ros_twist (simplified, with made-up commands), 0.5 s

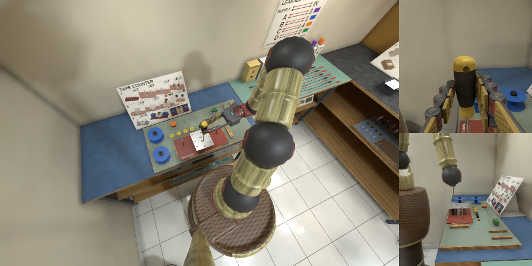R 375 -60 1065, 7 99 -11, 100 -7 -1, 32. Camera 34 156 1728, 43 -23 -87, -47 -88 0

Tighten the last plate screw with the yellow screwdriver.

twist: {linear: {x: -0.023, y: -0.009, z: -0.029}, angular: {x: -0.01, y: 0.01, z: 0.17}}
gripper: {position: 0.000}
